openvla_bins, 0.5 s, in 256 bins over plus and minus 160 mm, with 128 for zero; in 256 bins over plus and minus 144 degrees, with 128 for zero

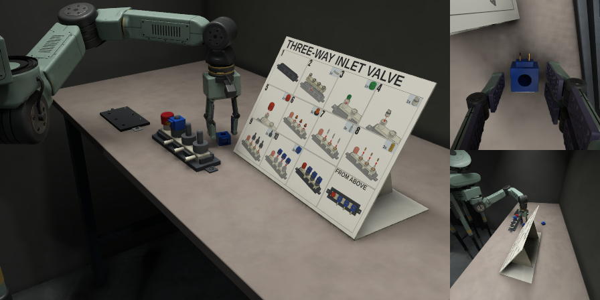R -5 -54 1264, 2 90 44, -95 15 -26, 47. Base. Camera 1391, -2 -90 -44

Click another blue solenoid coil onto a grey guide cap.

128 136 132 128 128 128 45 128 128 128
